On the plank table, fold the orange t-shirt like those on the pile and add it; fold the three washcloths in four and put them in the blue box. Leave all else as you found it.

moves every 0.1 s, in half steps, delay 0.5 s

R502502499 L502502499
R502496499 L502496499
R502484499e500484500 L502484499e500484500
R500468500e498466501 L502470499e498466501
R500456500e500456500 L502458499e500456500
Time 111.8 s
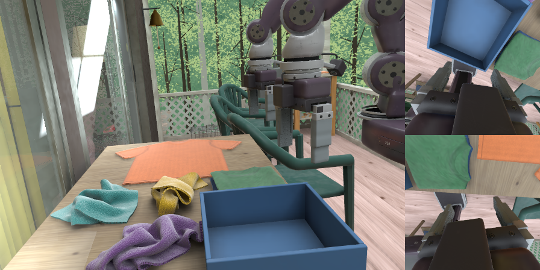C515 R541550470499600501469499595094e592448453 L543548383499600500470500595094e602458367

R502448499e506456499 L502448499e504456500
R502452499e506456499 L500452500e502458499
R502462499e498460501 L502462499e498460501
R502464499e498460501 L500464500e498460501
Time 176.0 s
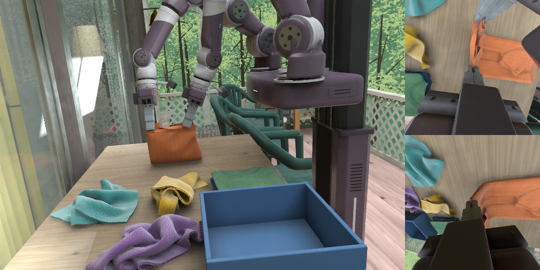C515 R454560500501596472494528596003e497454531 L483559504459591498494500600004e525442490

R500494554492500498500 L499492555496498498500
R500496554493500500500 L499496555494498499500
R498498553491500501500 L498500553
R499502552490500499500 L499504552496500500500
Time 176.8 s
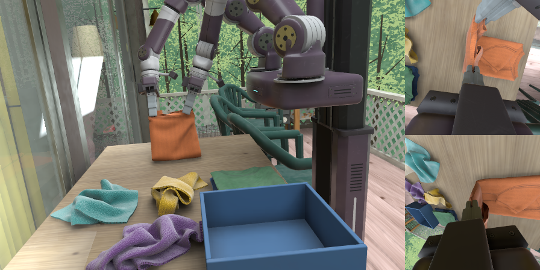C515 R453554524502591459494541591003e497449549 L482553527460591490493508599004e528442504

R500518545496500500500 L500516542496500500500
R500512526 L500510523
R500504507 L501502506
R503500498500500500500 L502500496500500500500
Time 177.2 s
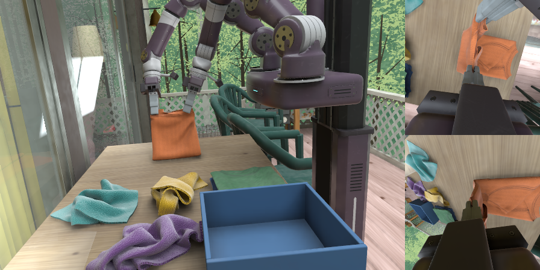C515 R453556535503588453495548588003e496451558 L482554539461591486492512599004e529447511

hold
hold
hold
hold
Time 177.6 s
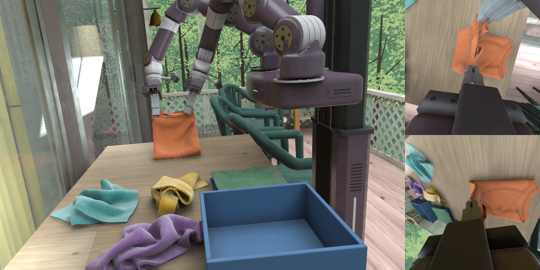C515 R452558543503587450495550586003e494455565 L481557546461591484491514599004e529454516

hold
hold
hold
hold
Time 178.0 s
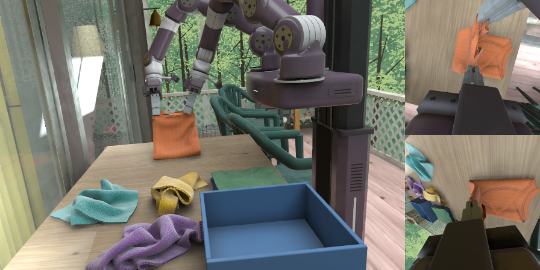C515 R452558543503586450495550586003e494455565 L482557546461591483491514599004e529454516

R500506507 L501506509498500501500
R502500499 L502500499500500500500
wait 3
L502502499
hold
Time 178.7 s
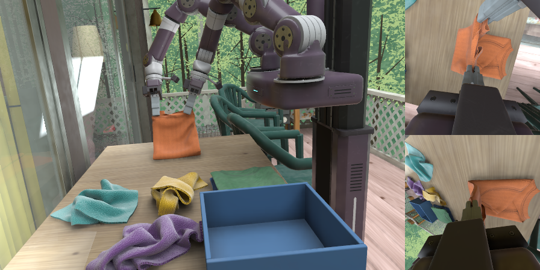C515 R452559544503586450495550586003e494455566 L482557547461591483491515598004e529454517

hold
hold
hold
hold
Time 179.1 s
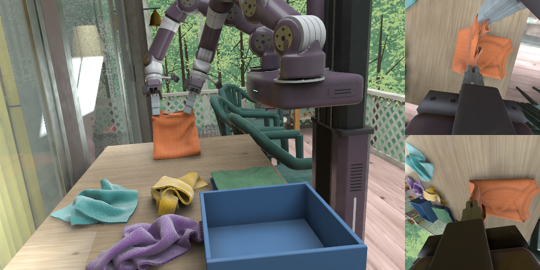C515 R452558543503587450495550586003e494455565 L482557546462591484491514599004e529453516

hold
hold
hold
hold
hold
hold
hold
hold
hold
hold
hold
L502502499
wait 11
R502502499 L502502499
R502510503 L500510504
R501516509497500499500 L499518510
R500520512496500500500 L500520512501500497500
R500520512 L500520512
R500520512498502501500 L498520513502500499500
R500520512498502501500 L500520512
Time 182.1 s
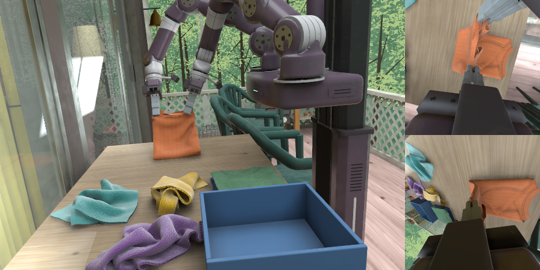C515 R452558543503587450495550586003e494455565 L482557546462591484491514599004e529454516

R501518513498500501500 L501518513499500498500
R501516513498500501500 L502518515
R502516515 L502518515499500498500
R501516516 L502516515
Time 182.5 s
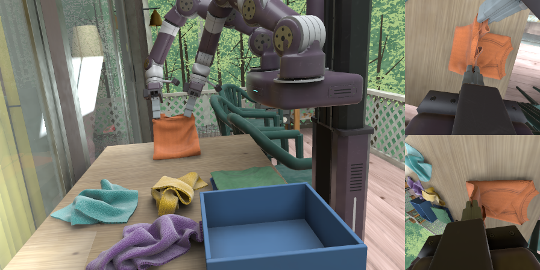C515 R452562546503585448495552585003e493458568 L481561548463591483491514599004e528458519

R502500499 L502500499
hold
hold
hold
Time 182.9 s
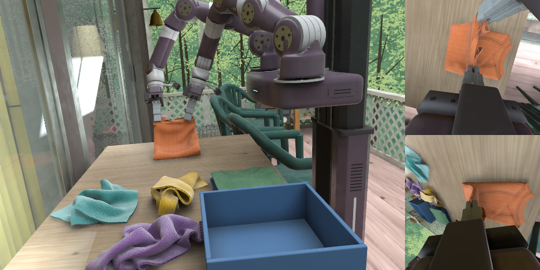C515 R452566549503585447495553585003e491462570 L481565552464592483491515599004e527462521

hold
hold
hold
hold
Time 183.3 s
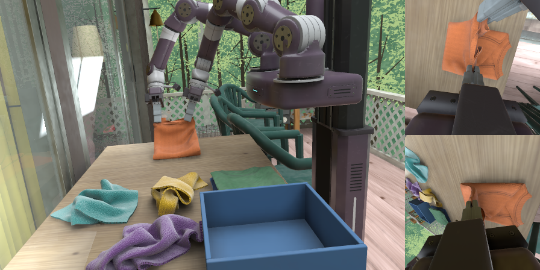C515 R452567550503585447495553585003e491462571 L481566553464592483492515599004e527463522

R501504502 L503506501500500496500
R500506504 L502510503501498490500
R500506504499500503500 L502510503500498488500
R500506504 L501508506501498490500
R501508506 L502512508500500493500
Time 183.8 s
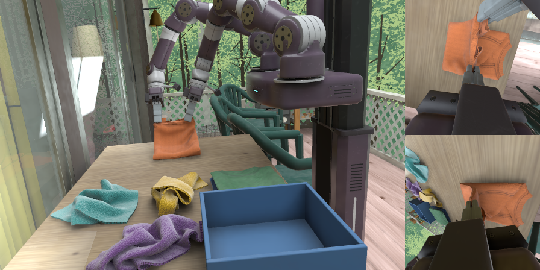C515 R452567550503585447495553585003e491462571 L481566553464592483491515598004e527464522

R502512511 L503514512
R499514514 L501516513499500498500
R499514514 L501516513
R501516513 L501516513498500501500
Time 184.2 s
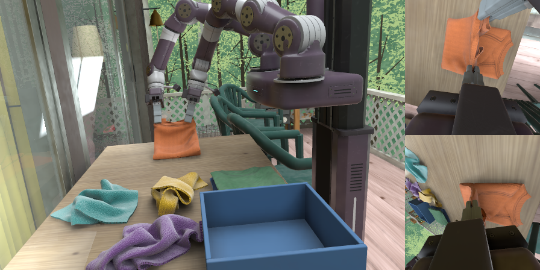C515 R452567551502585447495553584003e491463572 L481567553470594482491516598004e526465522

R501516513 L503514512498500501500
R501516513 L501516513497500499500
R501518513 L501518516497500499500
R499520514498500501500 L501520516496500500500
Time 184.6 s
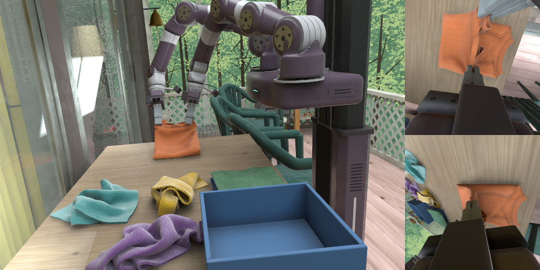C515 R452570553502585447494553584003e491465573 L481570556473595482492516598004e525470523

R499520514 L501520516496500500500
R501522513 L502520515496498500500
R501520513 L501520513496498500500
R501520513499500498500 L501520513
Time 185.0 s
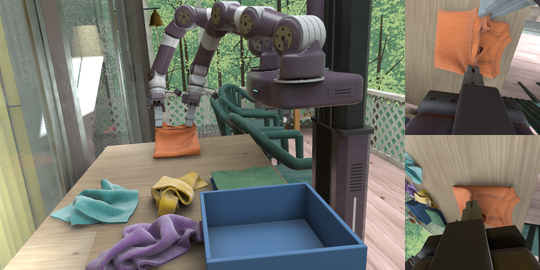C515 R452573557502585447494553584003e490468576 L481573559474594480492518598004e525475525

R498520513 L500518512498500501500
R500522512 L500520512497500502500
R500522512500500500500 L500520512497500502500
R502520511 L501520513497500502500
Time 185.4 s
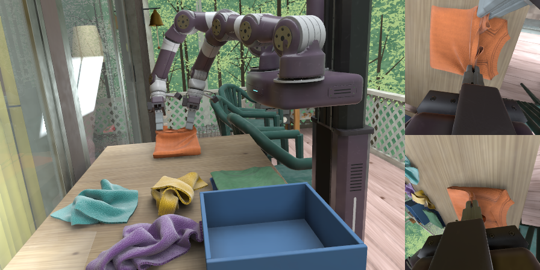C515 R451577560502584446494554584003e489473578 L481577563474594477491522597004e525484528

R501518509 L500518512
R500512504502500499500 L501512506
hold
R502502499500500500500
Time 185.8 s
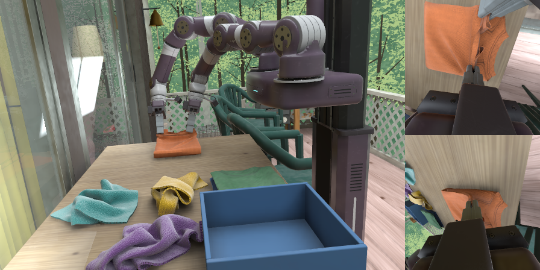C515 R451582563503584445494555584003e488477581 L481581566474593474490524597004e526493529

R502500499
L501500497498500501500
hold
R502500496
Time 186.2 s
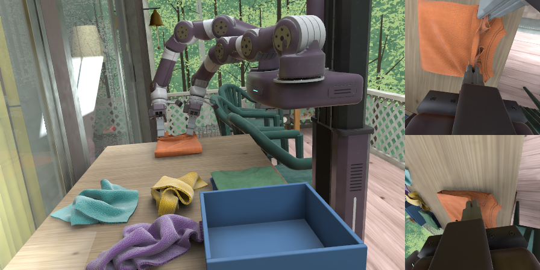C515 R451586565503584446495555584003e488481582 L481585569473592473490526596004e527502530

hold
hold
hold
R502498499504500500510 L502500499502500499510
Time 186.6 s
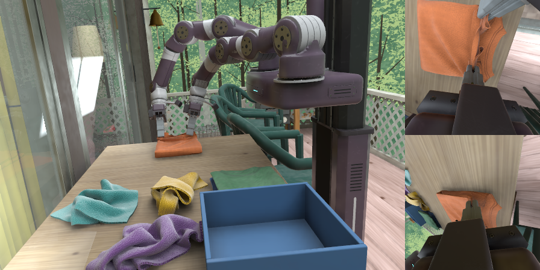C515 R451586565503584446495555584003e488481582 L481584569473592472490526596004e527502530

R501496502509500499519 L503500501503500501518
R501498502510500501500 L503500501
R501498502511500503512 L503500501503502501512
R501498502512500500500 L503500501
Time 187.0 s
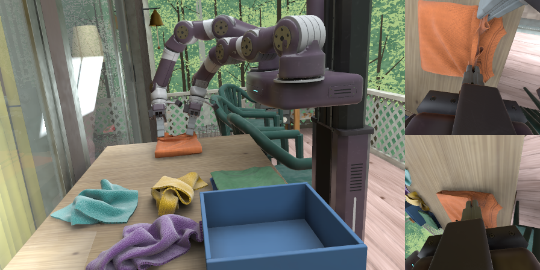C515 R451586565503584446495554584003e488481582 L481584569473592472490526596004e527503530

R501498502512500500500 L501500502
R500502507513500502500 L501502506504500500500
R502508511513500502500 L502506511509500499500
R501510513514500501500 L501506513510502501500
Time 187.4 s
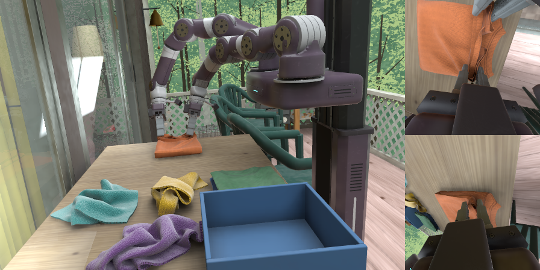C515 R451585566503587451495549587034e488479581 L481585569472592473490525596034e527502530

R501510513514500501504 L499506514510502501500
R501510513514500501500 L501506513510502501500
R501510513514500501500 L501506513510502501500
R501506516513500502500 L499502514510500501500
